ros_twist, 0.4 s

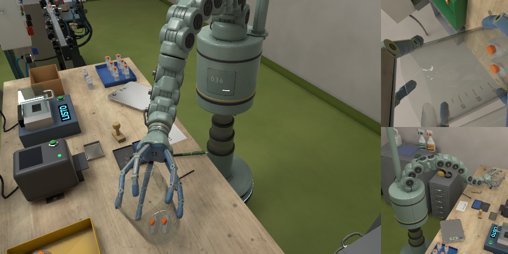R 854 -11 144, 95 25 -19, -26 96 -4, 134, tips 0 -62 200, 88 -28 190, 55 76 189, -38 52 198, -51 -16 191. Camera 1199 212 677, -75 -25 -62, -31 95 0

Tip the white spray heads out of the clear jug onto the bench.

twist: {linear: {x: -0.035, y: 0.023, z: 0.000}, angular: {x: 0.66, y: 0.27, z: -0.16}}
gripper: {position: 0.120}
thumb: {thumb_x: 0.000, thumb_y: 0.000, thumb_z: 0.000}
index: {index_x: 0.000, index_y: 0.000, index_z: 0.000}
middle: {middle_x: 0.000, middle_y: 0.000, middle_z: 0.000}
ring: {ring_x: 0.000, ring_y: 0.000, ring_z: 0.000}
little: {little_x: 0.000, little_y: 0.000, little_z: 0.000}
